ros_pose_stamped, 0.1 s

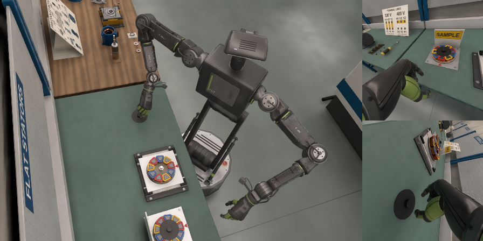R 272 -370 60, 38 -33 -86, 64 76 -1, 26, tips 15 18 124, 15 75 126, 7 44 74, -10 41 66, -21 39 60. L 495 329 143, 5 -42 -90, -99 -10 0, 29, tips 15 -16 125, 15 -77 125, 6 -43 74, -10 -40 66, -21 -39 60. Base. Camera 1048 243 1551, -50 -22 -84, -57 81 12
right_pose: {position: {x: 0.2716, y: -0.3697, z: 0.0598}, orientation: {x: 0.330, y: 0.907, z: -0.093, w: 0.245}}
right_gripper: {position: 0.0264}
right_thumb: {thumb_x: 0.0151, thumb_y: 0.0181, thumb_z: 0.1244}
right_index: {index_x: 0.0151, index_y: 0.0751, index_z: 0.1258}
right_middle: {middle_x: 0.0065, middle_y: 0.0438, middle_z: 0.0737}
right_ring: {ring_x: -0.0099, ring_y: 0.0407, ring_z: 0.0656}
right_little: {little_x: -0.0210, little_y: 0.0392, little_z: 0.0595}
left_pose: {position: {x: 0.4952, y: 0.3295, z: 0.1432}, orientation: {x: 0.723, y: -0.655, z: 0.163, w: 0.145}}
left_gripper: {position: 0.0290}
left_thumb: {thumb_x: 0.0151, thumb_y: -0.0162, thumb_z: 0.1246}
left_index: {index_x: 0.0146, index_y: -0.0772, index_z: 0.1254}
left_middle: {middle_x: 0.0065, middle_y: -0.0432, middle_z: 0.0739}
left_ring: {ring_x: -0.0101, ring_y: -0.0401, ring_z: 0.0659}
left_little: {little_x: -0.0212, little_y: -0.0389, little_z: 0.0597}
base: {forward: 0.0000, left: 0.0000, turn_left: 0.000}

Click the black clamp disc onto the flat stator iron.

right_pose: {position: {x: 0.2678, y: -0.3757, z: 0.0460}, orientation: {x: 0.333, y: 0.905, z: -0.094, w: 0.246}}
right_gripper: {position: 0.0266}
right_thumb: {thumb_x: 0.0152, thumb_y: 0.0182, thumb_z: 0.1244}
right_index: {index_x: 0.0150, index_y: 0.0753, index_z: 0.1258}
right_middle: {middle_x: 0.0065, middle_y: 0.0440, middle_z: 0.0736}
right_ring: {ring_x: -0.0099, ring_y: 0.0407, ring_z: 0.0648}
right_little: {little_x: -0.0215, little_y: 0.0393, little_z: 0.0589}
left_pose: {position: {x: 0.4954, y: 0.3293, z: 0.1431}, orientation: {x: 0.724, y: -0.655, z: 0.163, w: 0.145}}
left_gripper: {position: 0.0289}
left_thumb: {thumb_x: 0.0151, thumb_y: -0.0163, thumb_z: 0.1246}
left_index: {index_x: 0.0146, index_y: -0.0770, index_z: 0.1254}
left_middle: {middle_x: 0.0065, middle_y: -0.0434, middle_z: 0.0737}
left_ring: {ring_x: -0.0102, ring_y: -0.0399, ring_z: 0.0655}
left_little: {little_x: -0.0209, little_y: -0.0388, little_z: 0.0598}
base: {forward: 0.0000, left: -0.0001, turn_left: 0.000}
